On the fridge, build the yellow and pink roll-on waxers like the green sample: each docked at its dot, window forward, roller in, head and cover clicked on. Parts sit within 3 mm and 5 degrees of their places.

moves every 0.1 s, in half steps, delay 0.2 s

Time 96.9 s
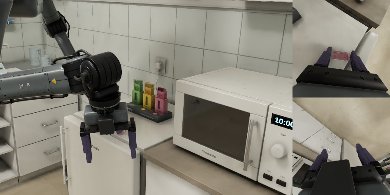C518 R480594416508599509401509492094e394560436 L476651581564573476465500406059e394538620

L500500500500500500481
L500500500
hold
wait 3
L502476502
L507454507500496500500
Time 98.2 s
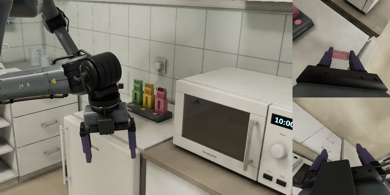C518 R480594416508599509401509492094e394560436 L484638588567573487481500402051e393531625

L561446566500458500500
L559446566500458500500
L559446566500458500500
L561448564500458500500
L559448564502458500500
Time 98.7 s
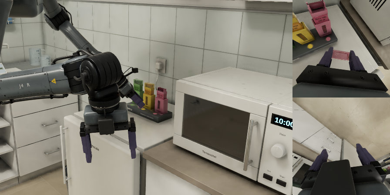C518 R480594416508599509401509492094e394560436 L501623606567573514520500402051e397529627

L559448564502458500500
L557448564500458500500
L552450557500462500500
L544460549500468502500
L531486533500478502500
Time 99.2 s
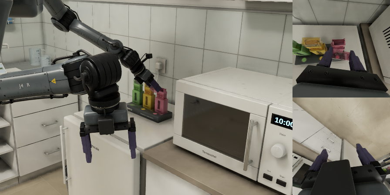C518 R480594416508599509401509492094e394560436 L517608624556573539557500418051e408531623

L518510519500486500500
L506516509
L502510502
L500506500
hold
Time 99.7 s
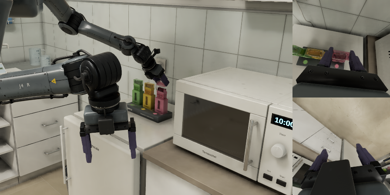C518 R480594416508599509401509492094e394560436 L523607630549573547569500427051e414533620

hold
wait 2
L502504502
L502508502502498500500
L502512500
L500514498
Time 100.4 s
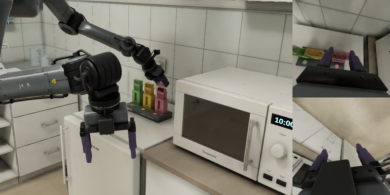C518 R480594416508599509401509492094e394560436 L524608630549573547569500427051e414534619

L500508500
hold
L500500500
hold
hold
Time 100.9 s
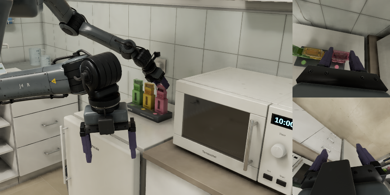C518 R480594416508599509401509492094e394560436 L524610630549573548569500428051e415534618

L500512500
L500522500
L500520498
L498514498
L495518497
L493522495
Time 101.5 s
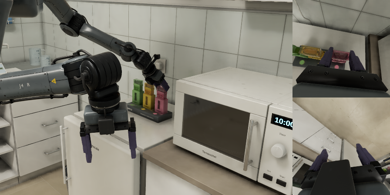C518 R480594417508599509401509492094e394560436 L524613630549573548569500428051e416535617

L493524495
hold
L495512497
L498502498
L498494500
L500488500
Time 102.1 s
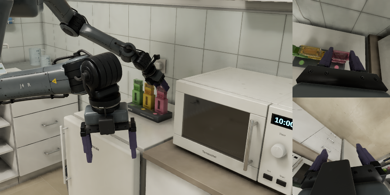C518 R480594417508599510401509492094e394560436 L524613630550572548569500428051e416535617

L502484502
L502484502
hold
hold
L500498500
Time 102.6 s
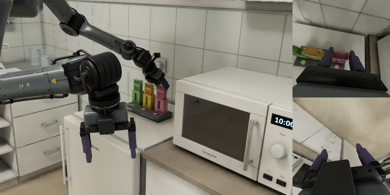C518 R480594416508599509401509492094e394560436 L524611630549573548569500428051e415534618

hold
hold
hold
L498510500
L498518500
